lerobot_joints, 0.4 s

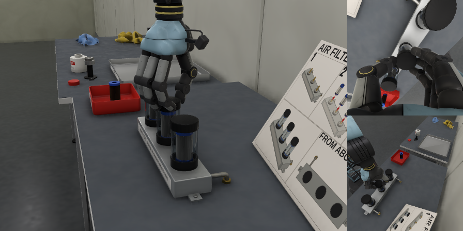R joints -10 30 -13 105 9 47 132, 703 2 149, -1 0 -100, -76 -65 0, 49, tips 0 -33 175, 30 22 176, 0 39 178, -30 24 177. Torso joints 513. Camera 655 -829 425, 6 93 -36, 100 -7 0
{"j1.pos": -10.3, "j2.pos": 30.1, "j3.pos": -13.1, "j4.pos": 104.6, "j5.pos": 9.0, "j6.pos": 46.7, "j7.pos": 132.4, "grip.pos": 32, "thumb_x.pos": 0.0, "thumb_y.pos": -33.5, "thumb_z.pos": 175.4, "index_x.pos": 30.3, "index_y.pos": 22.4, "index_z.pos": 176.1, "middle_x.pos": 0.0, "middle_y.pos": 38.8, "middle_z.pos": 178.3, "ring_x.pos": -30.3, "ring_y.pos": 23.6, "ring_z.pos": 177.3, "t1.pos": 512.8}

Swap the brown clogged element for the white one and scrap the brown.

{"j1.pos": -15.6, "j2.pos": 30.9, "j3.pos": -20.1, "j4.pos": 104.8, "j5.pos": 13.9, "j6.pos": 46.8, "j7.pos": 158.8, "grip.pos": 23, "thumb_x.pos": 0.0, "thumb_y.pos": -9.3, "thumb_z.pos": 167.4, "index_x.pos": 30.3, "index_y.pos": 16.8, "index_z.pos": 174.7, "middle_x.pos": 0.0, "middle_y.pos": 18.4, "middle_z.pos": 174.1, "ring_x.pos": -30.3, "ring_y.pos": 17.1, "ring_z.pos": 174.9, "t1.pos": 513.0}
